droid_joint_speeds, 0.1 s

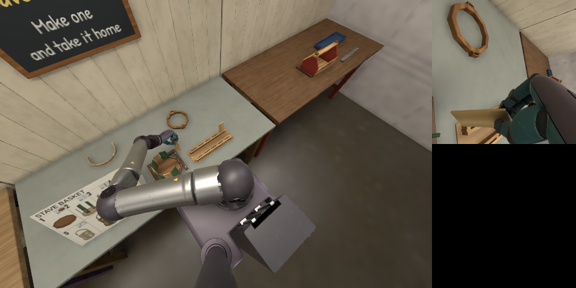R joints -61 99 -60 83 36 42 54, 523 26 163, -30 -35 -89, 68 -73 6, 0, tips 15 39 124, 19 55 125, 3 54 125, -10 40 66, -22 39 59. Torso joints 967. Base. Camera -7 117 1033, 37 -29 -88, -61 -79 0

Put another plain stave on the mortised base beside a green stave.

[0.07, 0.21, 0.01, -0.36, -0.01, 0.21, 0.34, 1.00, 0.000, 0.000, 0.000, 0.000, 0.000, 0.000, 0.000, 0.000, 0.000, 0.000, 0.000, 0.000, 0.000, 0.000, 0.000, 0.000, 0.000, 0.000, 0.00]
